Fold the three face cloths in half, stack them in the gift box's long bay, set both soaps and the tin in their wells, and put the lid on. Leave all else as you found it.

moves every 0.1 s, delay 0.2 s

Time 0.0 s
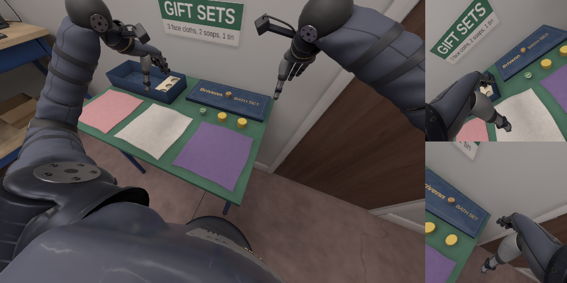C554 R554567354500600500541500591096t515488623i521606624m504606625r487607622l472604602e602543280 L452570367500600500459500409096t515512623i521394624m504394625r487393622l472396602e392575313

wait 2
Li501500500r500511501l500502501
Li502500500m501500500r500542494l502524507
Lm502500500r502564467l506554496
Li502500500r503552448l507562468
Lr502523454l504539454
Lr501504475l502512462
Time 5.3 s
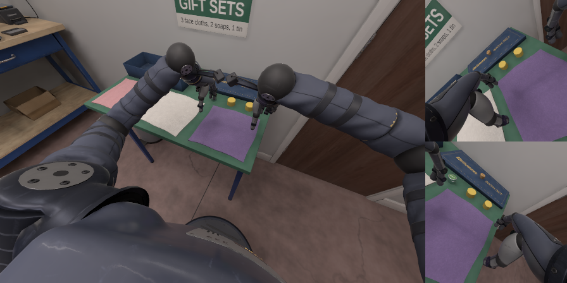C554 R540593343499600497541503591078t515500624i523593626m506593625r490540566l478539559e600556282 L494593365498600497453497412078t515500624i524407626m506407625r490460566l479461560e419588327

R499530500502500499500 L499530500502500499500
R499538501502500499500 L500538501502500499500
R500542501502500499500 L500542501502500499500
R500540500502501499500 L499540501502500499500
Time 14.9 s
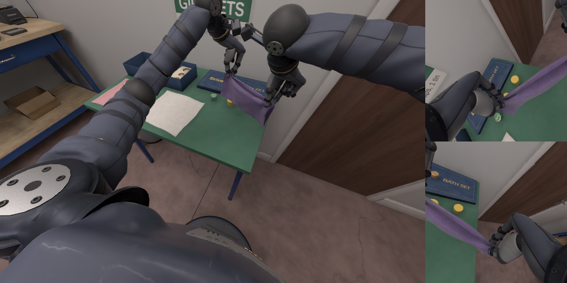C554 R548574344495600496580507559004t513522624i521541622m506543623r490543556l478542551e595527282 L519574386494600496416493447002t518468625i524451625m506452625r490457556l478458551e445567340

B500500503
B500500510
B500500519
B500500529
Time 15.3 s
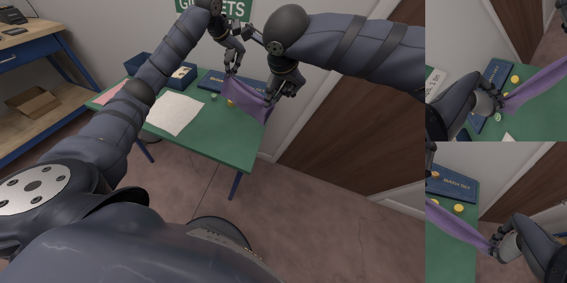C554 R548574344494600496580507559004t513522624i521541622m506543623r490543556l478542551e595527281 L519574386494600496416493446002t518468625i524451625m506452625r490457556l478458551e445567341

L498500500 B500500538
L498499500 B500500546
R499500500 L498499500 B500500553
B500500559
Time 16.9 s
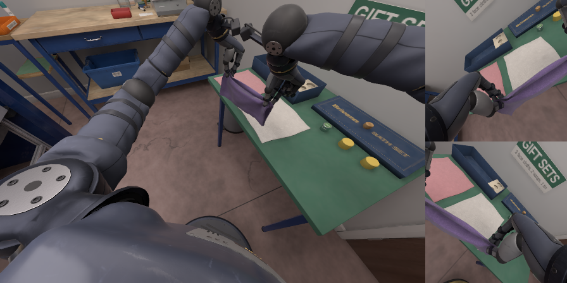C554 R548574344495600496580507559005t518522624i521542622m506542622r490543556l478542551e596527279 L518574386494600496416493446002t516468625i524451625m506451625r490457556l478458551e448567342

Rt500531489 B500500561
B500500554
B500500547
B500500540
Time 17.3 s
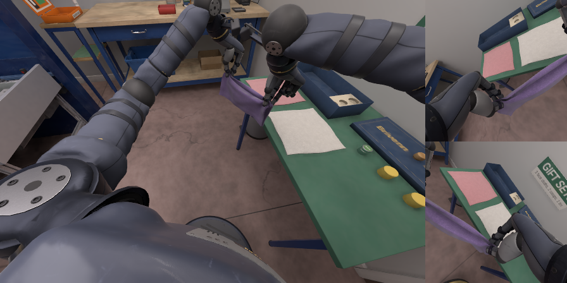C554 R548574344495600496580507559004t519522624i521542623m506542622r490543556l478542551e594527282 L518574386494600496416493446002t515468625i524451625m506451625r490457556l478458551e444567340

R501500499 L501500500 B500500531
L502500500 B500500522
R502500499 B500500513
L502499499 B501500505
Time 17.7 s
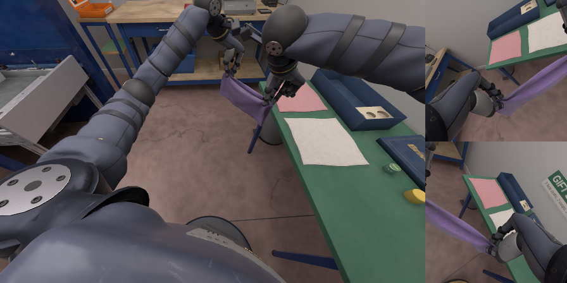C554 R548574344495600496580507559004t519523624i521542623m506541622r490543556l478542551e595527281 L518574386494600496416493446002t515468625i524451625m506451625r490457556l478458551e445567341

R502499499 B506500500
B516500499
B526500499
B536500500
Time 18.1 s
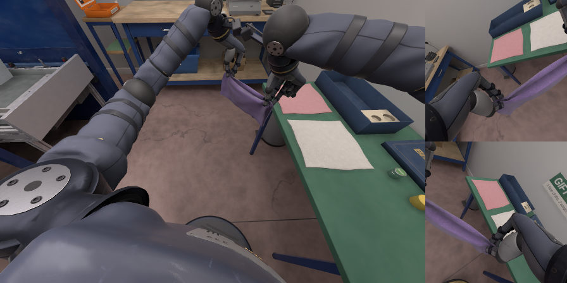C554 R548574344495600496580507559004t520523624i521542623m506541622r490543556l478542551e595527282 L519574386494600496416493446002t515468625i524451625m506451625r490457556l478458551e445567341

B545500500
L500501502500501500500 B552500500
B558500499
B563500499
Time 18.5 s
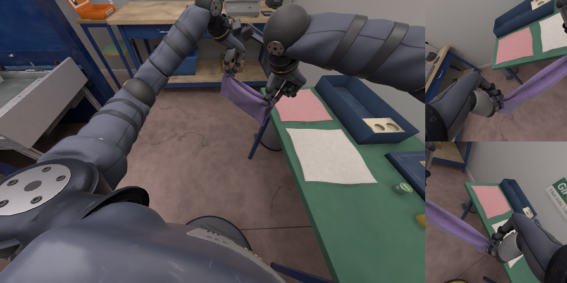C554 R548573344495600496580507559004t520523624i521542623m506541622r490543556l478542551e594527279 L519574386494600496416493446002t515468625i524451625m506451625r490457556l478458551e444567338

B566500500
B568500500
L500500500 B568500500
B567500500
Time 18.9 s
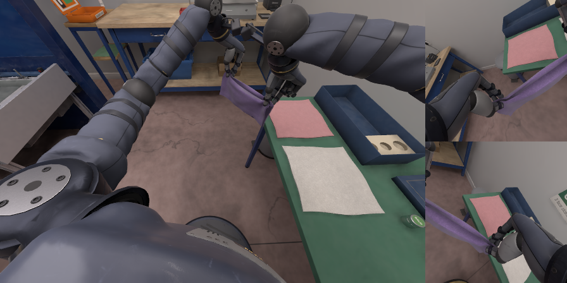C554 R548574344495600496580507559004t520523624i521542623m506541622r490543556l478542551e593527278 L518574386494600496416493447002t515468625i524451625m506451625r490457556l478458551e443567337

R500500499 B564500500
B559500500
B553500500
B546500500
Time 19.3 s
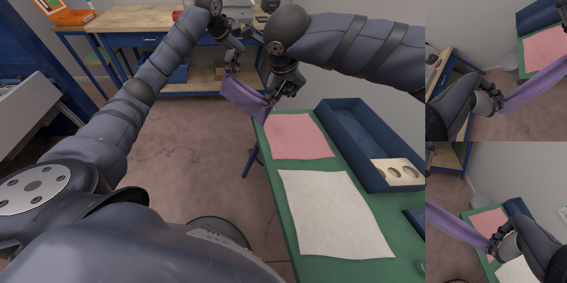C554 R548574344494600496580507559004t520523624i521542623m506541622r490543556l478542551e593527278 L518574386494600496416493447002t515468625i524451625m506451625r490457556l478458551e443567337

B538500500
B529500500
B519500500
B508500500
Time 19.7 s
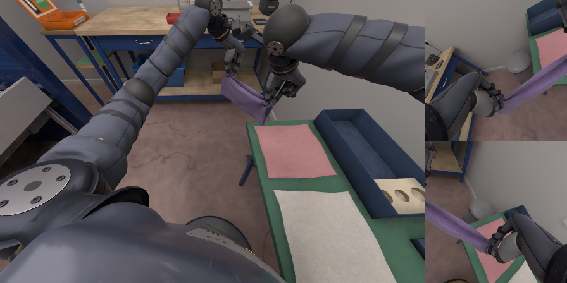C554 R548574344494600496580507559004t520523624i521542623m506541622r490543556l478542551e594527279 L518574386494600496416493447002t515468625i524451625m506451625r490457556l478458551e444567338

B501500495
B499500483
B500500468
R503501500 L503501500 B500500455
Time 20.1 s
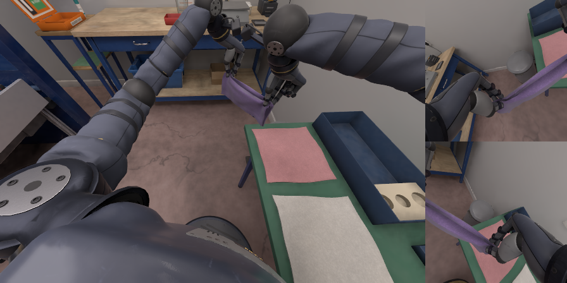C554 R548574344495600496580507559004t520523624i521542623m506541622r490543556l478542551e595527282 L519574386494600496416493447002t515468625i524451625m506451625r490457556l478458551e444567340

L504501501 B500500445
L502499499 B500500436
R501499498 B500500430
L501499499 B500500426
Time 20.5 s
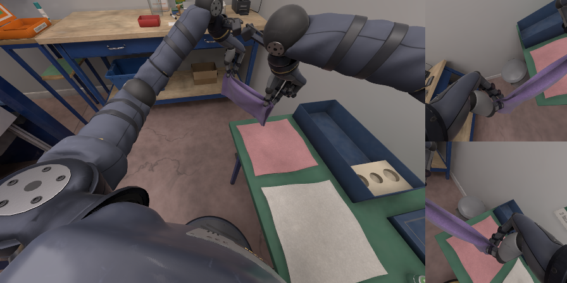C554 R548574344495600496580507559004t519523624i521542623m506542622r490543556l478542551e593527283 L519574386494600496416493447002t515468625i524451625m506451625r490457556l478458551e442567339

B500500426
B500500428
B500500434
R499499499 B500500442
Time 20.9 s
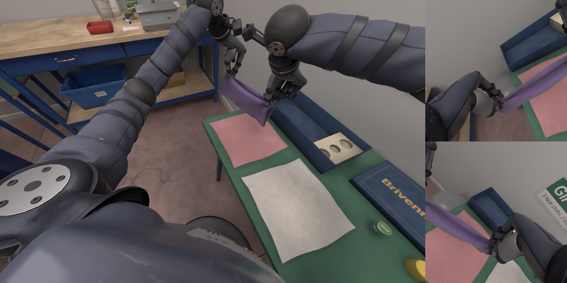C554 R549574344495600496580507559004t518523624i521542623m506542622r490543556l478542551e595527281 L519574386494600496416493447002t516468625i524451625m506451625r490457556l478458551e445567340

L498500500 B500500452
L498500500 B500500464
R498499500 L498500500 B500500478
hold
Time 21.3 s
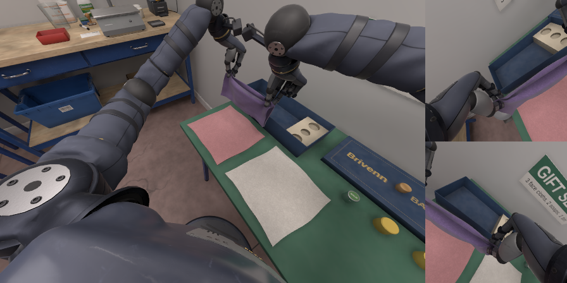C554 R548574344494600496580507559004t516523624i521542623m506542622r490543556l478542551e594527283 L519574386494600496416493446002t517468625i524451625m506451625r490457556l478458551e443567340

R498500500 L497500501
R498500500
L499500500
hold
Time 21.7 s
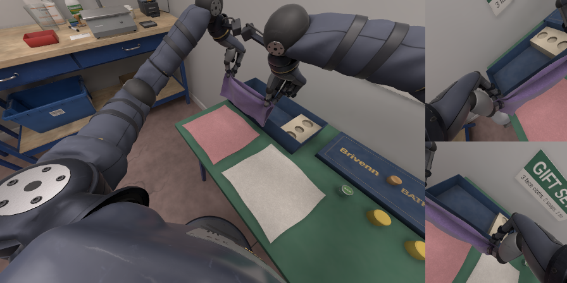C554 R548574344495600496580507559004t516523624i521542623m506542622r490543556l478542551e595527281 L519574386494600496416493446002t517468625i524451625m506451625r490457556l478458551e445567341

hold
hold
hold
hold
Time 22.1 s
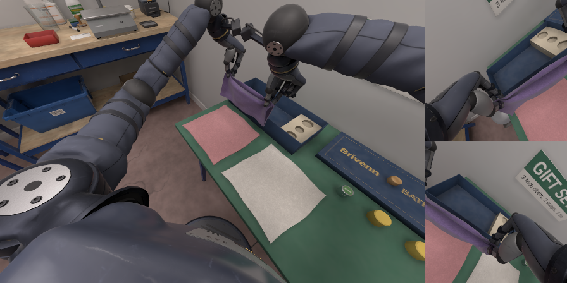C554 R548574344495600496580507559004t516523624i521542623m506542622r490543556l478542551e595527282 L518574386494600496416493446002t517468625i524451625m506451625r490457556l478458551e444567340

hold
hold
hold
R506500505e501494497 L506500504
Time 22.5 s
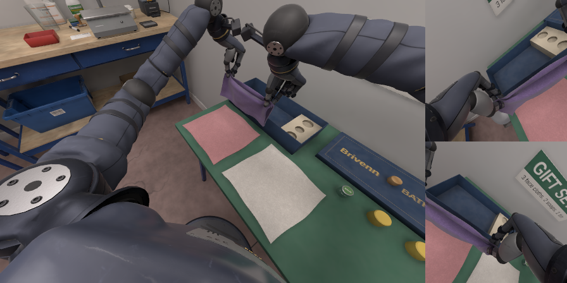C554 R548574344495600496580507559004t516523624i521542623m506542622r490543556l478542551e595527281 L518574386494600496416493446002t517468625i524451625m506451625r490457556l478458551e444567340

R514500510e502490495 L513500510
R524499517501500499500e504494495 L522500516501500499500
R531500522e506500496 L528499520
R534500525501500499500e506504498 L531500523501500499500
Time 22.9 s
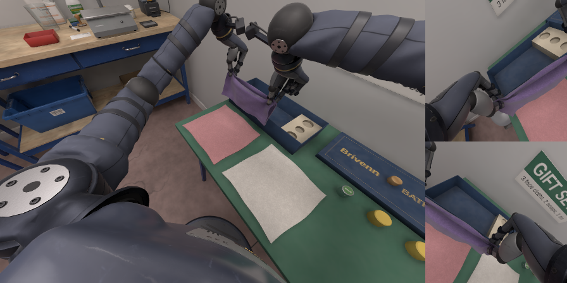C554 R552574347495600496580507559004t516523624i521542623m506542622r490543556l478542551e595525280 L522574389494600496416493446002t517468625i524451625m506451625r490457556l478458551e448566341

R534501525501500499500 L531501523502500498500
R529510521501500498500 L526510520
R521520515502500498500 L519519515502500498500
R509528507502500498500 L508528507
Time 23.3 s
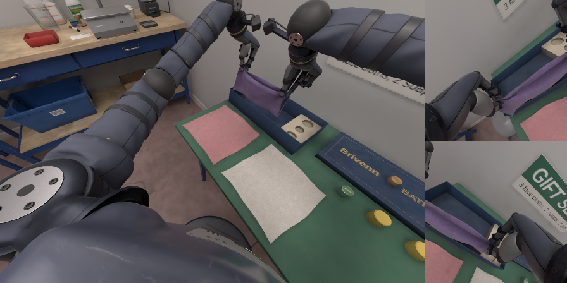C554 R566574357497600497580504560004t516523624i521542623m506542623r490543556l478542551e597526279 L535575399496600497416495446002t517468625i524451625m506451625r490457556l478458551e461560341

R500532500 L499533500502500498500
R495534497501500499500 L494534497
R496534497501500498500e502521504 L495533497501500498500
R503531501501500498500 L502530502501500498500
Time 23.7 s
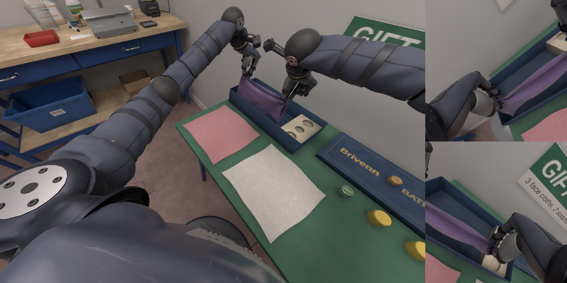C554 R569587360499600499580502560004t516523624i521542623m506542623r490543556l478542551e598532280 L538587401498600499416498446002t517468625i524451625m506451625r490457556l478458551e464565340

R510527506501500498500 L509527506501500498500
R515522509502500498500 L514523509502500498500
R516519510502500498500 L516519511
R517516511502500498500 L517517511502500498500
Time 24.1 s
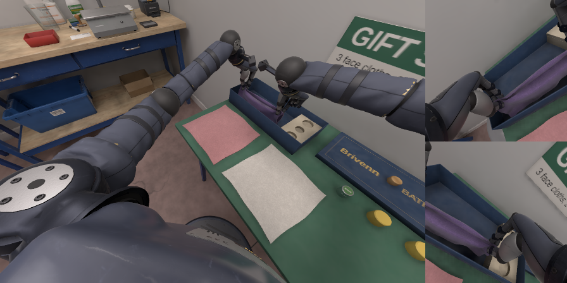C554 R571600361502600500580498560005t516523624i521542623m506542623r490543556l478542551e599539282 L540600402501600501416501446002t517468625i524451625m506451625r490457556l478458551e462573338

R517516511501500498500 L516516511502500498500
R516516511502500498500 L515515511502500498500
R515515510502500498500 L515514511502500497500
R513513508502500498500 L513513509502500497500
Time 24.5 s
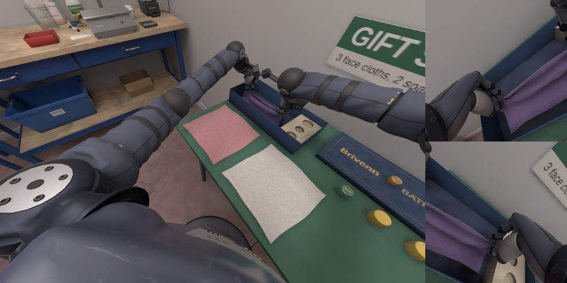C554 R579607366505600502580495560005t516523624i521542623m506543623r490543556l478542551e599544282 L547607407503600503416504447002t517468625i524451625m506451625r490457556l478458551e471573337

R511510507501500498500 L510510507
R506506504 L505505504
L502502501
hold
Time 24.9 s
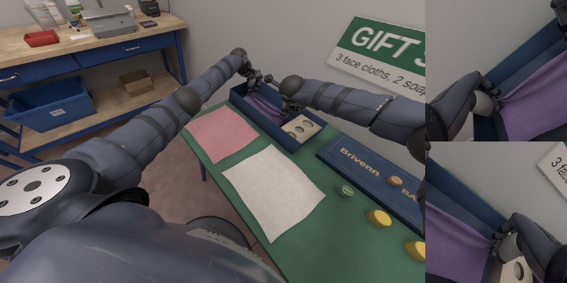C554 R584612370507600504580492559005t516523624i521542623m506543623r490543556l478542551e598548283 L553613411506600504416508447002t517468625i524451625m506451626r490457556l478458551e480569335

hold
hold
hold
R501499500501500500500t501526492i499495497m499495496r500500501 L500499501t501470488i496512494m499510493r500500501l500500501
R501497500t500508499i504517504m501517503r500499502l501498502 L501497501t499493497i501491501m501489500r500501502
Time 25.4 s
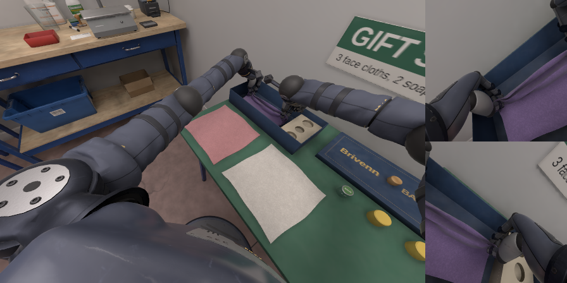C554 R584612370507600504580491559005t516523624i521542623m506543623r490543556l478542551e598548283 L553613411507600505416508447002t517468625i524451625m506451626r490457556l478458551e481568334

R501491500t499486501i505543505m501538504r500498505l501499505 L501490500501500499500t498522500i502468502m501467501r500501505l501501504
R501483500500500499500t499478501i501547502m501547502r500498508l501498505 L500483500t498533500i501461501m499464501r500502505l501502505
R499475499501500498500t499475501i499535499m500536499 L498476499501500498500t498536499i500466498m499471499
R496470498501500498500t499485499i497516497m499517498r500499505l500500502 L498469498501500497500t499518499i497482497m499482498r500500502
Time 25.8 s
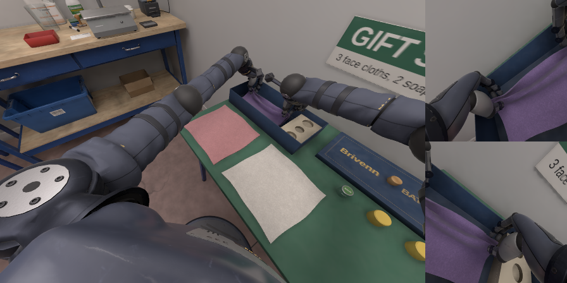C554 R584610370508600505580491559033t516521625i527569628m507568627r490542559l479541554e599547283 L553610411507600506416509447028t516475625i526432628m507431627r490458559l478459553e481568335

R492467495501500498500m500508498r500500502l500500502 L492468495501500498500t500505499i498494498m500492499r500500502l500500502
R485470491i499501499m500501499r500500502 L486469491r500500502
R473480484500500501500l500500502 L473481483499500501500r500500502l500500502e460512507
R462492477499500502500m500499500l500500501 L463492477498500502500r500500502
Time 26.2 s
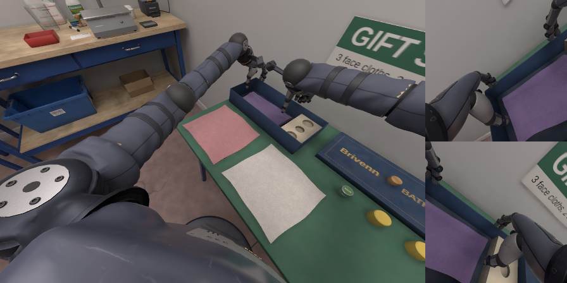C554 R582597369511599507580487559079t515500624i524594625m506594625r490540565l478540557e599540282 L551597410510599507416512447079t515500624i524407625m506407625r490459563l478460557e475568337

R456498474498500503500 L457500474498500503500
R454500473497500503500l501499501 L457501473497500503500
R455501473497500503500t500501500 L457501473497500503500r500501501l501501501
R456501473497500503500 L457501473497501503500
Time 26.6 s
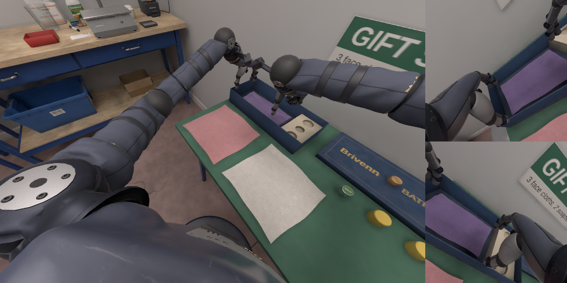C554 R566593359507600505580491559079t515500624i524593625m506593625r490541566l478540559e598536282 L535594400507600506416509446078t515500624i524407625m506407626r490459565l478460559e456575338

R455501473497500504500 L457501473496501504500
R455501473497500504500 L457501473496500504500
R456501473497500503500 L457501473497500503500
R457503473498500503500e477497510 L458504474497500503500
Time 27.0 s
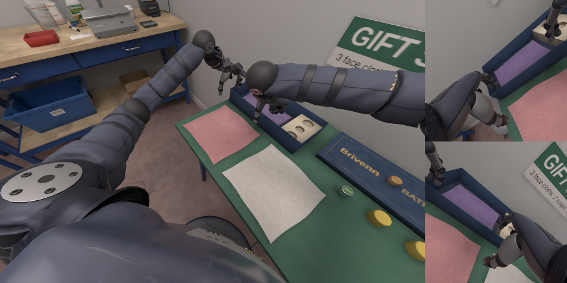C554 R546594347503600502580497560078t515500624i524593625m506593625r490541566l479539560e592535285 L516594388502600502416503446078t515500624i524407625m506407626r490460566l479461560e437580336

R460513476498500502500e477497509 L462513477
R467525480e478514511 L468525480
R480537488500500500500e488539510 L480537488
R493544495501500499500e497555507 L492544496500500499500
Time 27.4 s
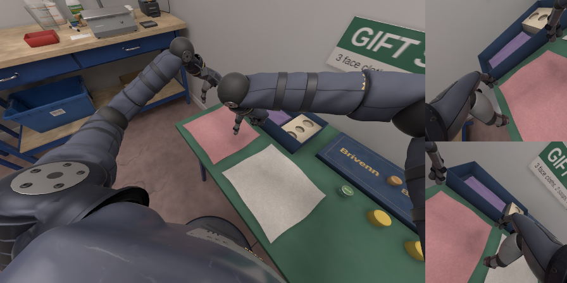C554 R528598336500600499580501560078t515500624i524593625m506593625r490541566l479539560e583534290 L499598378499600500416499446078t515500624i524407625m506407626r490460566l479461560e419582330

R500543499e499550502 L499542499e494509491
R500535500501500499500e498538499 L500535499501500499500e493509490
R499524499e500526498 L499525499
R499515499e500519498 L499516500
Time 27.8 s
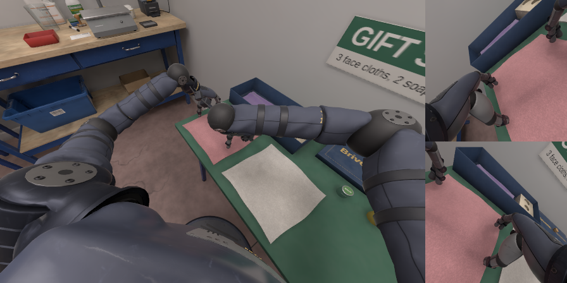C554 R525615334501600500580500559078t515500624i524593625m506593625r490541566l479539560e579553292 L495615375500600500416500446078t515500624i524407625m506407626r490460566l479461560e410587322

R501508500 L500507500
hold
Rm500500501
Lt500499500
